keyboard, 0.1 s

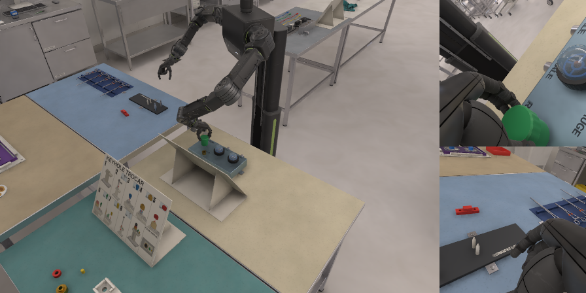R -361 933 1781, -4 88 -46, -100 0 9, 32, tips 13 8 104, 13 70 105, 5 37 62, -8 34 55, -18 33 50. L -104 1054 1329, 0 100 0, -85 0 -53, 38, tips 14 -15 105, 21 -65 105, 5 -66 105, -9 -36 47, -18 -35 43. Base. Camera 1154, -1 64 76, 100 2 0

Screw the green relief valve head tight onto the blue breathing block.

L> x1 thumb 0 9 2 index 0 -5 0 middle 0 -4 1
